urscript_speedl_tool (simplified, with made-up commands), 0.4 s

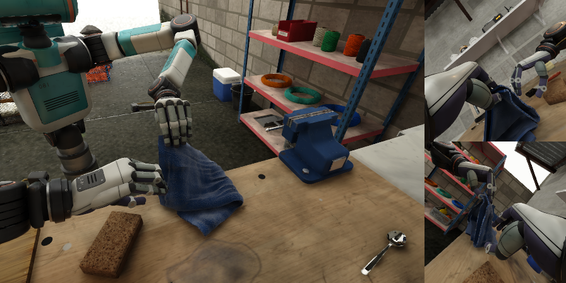R -118 337 304, 55 77 33, 67 -64 38, 40, tips 15 20 122, 21 75 123, 4 75 123, -12 76 120, -28 77 107. L -85 281 390, 23 57 -79, -17 82 54, 0, tips 16 -39 122, 21 -53 121, 4 -50 124, -13 -47 119, -28 -50 106. Camera 566, 1 58 82, 100 -2 0

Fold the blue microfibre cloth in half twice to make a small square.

right: speedl(in_tool([0.009, -0.002, 0.001, 0.00, -0.03, 0.03]), a=5)
right: rq_move(145)
right: set_thumb([0.000, 0.000, 0.000])
right: set_index([0.000, 0.000, 0.000])
right: set_middle([0.000, 0.000, 0.000])
right: set_ring([0.000, 0.000, 0.000])
right: set_little([0.000, 0.000, 0.000])
left: speedl(in_tool([-0.003, 0.005, -0.002, 0.01, 0.03, 0.02]), a=5)
left: rq_move(255)
left: set_thumb([0.000, 0.000, 0.000])
left: set_index([0.000, 0.000, 0.000])
left: set_middle([0.000, 0.000, 0.000])
left: set_ring([0.000, 0.000, 0.000])
left: set_little([0.000, 0.000, 0.000])
